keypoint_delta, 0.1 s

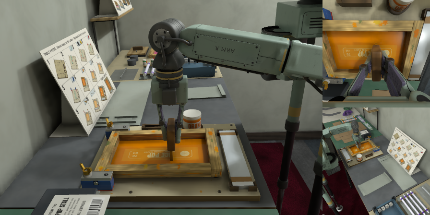R 1 358 613, -2 100 0, 100 2 -7, 19. Base. Camera 454, -3 42 91, 100 7 0

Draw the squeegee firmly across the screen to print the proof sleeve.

R528508497515501500498499501 B500500500
